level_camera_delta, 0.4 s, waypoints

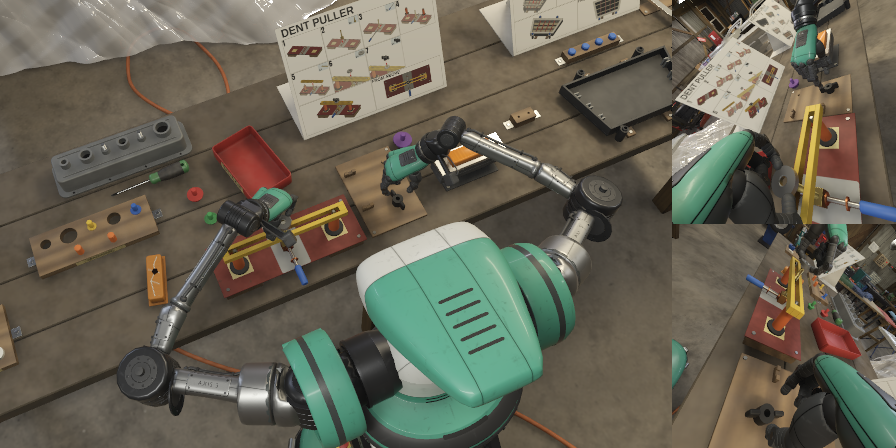R 143 1451 830, 0 100 -2, -99 0 -14, 24, tips 15 20 125, 15 74 126, 6 44 74, -10 40 66, -22 39 60. L -125 1372 702, 2 100 2, -49 3 -87, 18, tips 18 -23 107, 18 -69 108, 6 -45 63, -10 -43 56, -22 -42 51. Base. Camera 1519, 0 89 45, 100 0 0

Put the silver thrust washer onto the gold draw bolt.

R500506499500500500501t500500500i499500500m500500500r500501500l500500500 L500500500500499501485t500490496i502511495m500500500r500500500l500500500 B500500500
